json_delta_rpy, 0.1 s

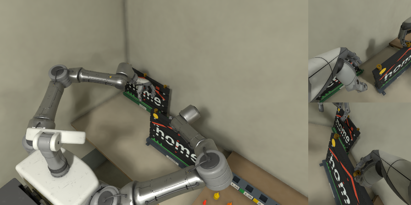R 665 -218 331, -1 0 -100, 90 44 -1, 6, tips 17 38 133, 30 65 135, 6 55 132, -11 46 60. L 702 54 379, -9 -24 -97, -94 34 0, 68, tips 12 -9 134, 26 -93 136, 7 -93 136, -11 -44 71. Base. Camera -131 -519 1270, 62 39 -68, 56 -83 4

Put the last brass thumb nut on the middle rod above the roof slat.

{"right": {"position": {"x": -0.8, "y": 0.0, "z": 0.0}, "rotation": {"roll": 0.0, "pitch": 0.3, "yaw": -10.7}, "grip": 0.00}}
